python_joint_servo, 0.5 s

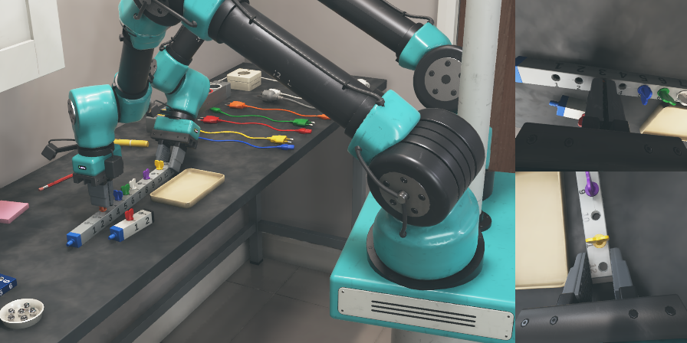R joints 10 53 90 29 41 62, 638 -233 24, 5 62 -78, 100 -9 0, 25. L joints -20 60 93 -32 39 40, 664 21 52, 0 0 -100, -11 -99 0, 3. Camera -85 1251 714, 30 -87 -40, -95 -31 -3
right.servo_j([0.168, 0.927, 1.568, 0.514, 0.714, 1.081])
right.gripper.move(0.025)
left.servo_j([-0.345, 1.039, 1.629, -0.551, 0.673, 0.699])
left.gripper.move(0.003)

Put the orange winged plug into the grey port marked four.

right.servo_j([0.170, 0.931, 1.565, 0.520, 0.719, 1.076])
right.gripper.move(0.000)
left.servo_j([-0.345, 1.039, 1.628, -0.547, 0.673, 1.752])
left.gripper.move(0.000)
